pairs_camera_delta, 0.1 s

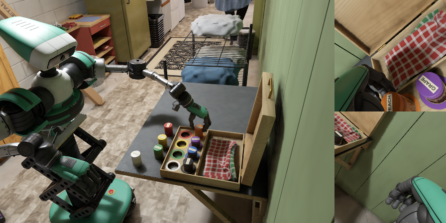R -255 242 832, 21 83 52, 96 -8 -28, 35, tips 15 22 124, 21 71 125, 4 72 125, -13 72 122, -27 73 109. L 158 82 1238, 9 82 57, -95 -10 29, 37, tips 16 -15 124, 21 -67 126, 4 -67 126, -12 -60 122, -27 -63 109. Base. Camera 837, -8 -83 -55

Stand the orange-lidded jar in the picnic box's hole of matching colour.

R: position x=+0 y=+0 z=+0 thumb thumb_x=+0 thumb_y=+0 thumb_z=+0 index index_x=+0 index_y=+0 index_z=+0 ring ring_x=+0 ring_y=-1 ring_z=+0 little little_x=+0 little_y=+0 little_z=+0 | L: position x=+0 y=+3 z=+2 grip=-15 thumb thumb_x=+1 thumb_y=-15 thumb_z=-2 index index_x=-1 index_y=+9 index_z=-2 middle middle_x=+0 middle_y=+5 middle_z=-2 ring ring_x=+0 ring_y=+0 ring_z=+0 | base forward=+0 left=+0 turn_left=+0.0
